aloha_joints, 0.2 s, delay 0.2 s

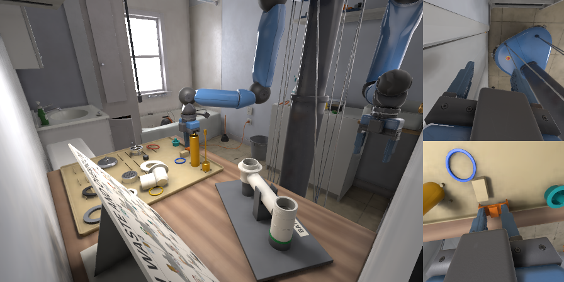R joints 59 -2 99 0 -97 -28, 254 -510 892, 0 0 -100, -52 -86 0, 29. L joints -15 -22 130 0 -101 -25, 308 154 971, 11 -3 -99, -64 -77 -5, 70. Torso joints 816. Base. Camera 1018 -164 1268, -88 -28 -39, -30 95 -1
[-0.266, -0.391, 2.275, -0.004, -1.765, -0.433, 0.74, 1.036, -0.041, 1.728, -0.003, -1.688, -0.492, 0.31, 0.816, 0.000, 0.000, 0.000]

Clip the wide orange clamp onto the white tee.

[-0.268, -0.390, 2.274, -0.004, -1.766, -0.431, 0.74, 1.036, -0.038, 1.704, -0.003, -1.667, -0.491, 0.00, 0.816, 0.000, 0.000, 0.000]
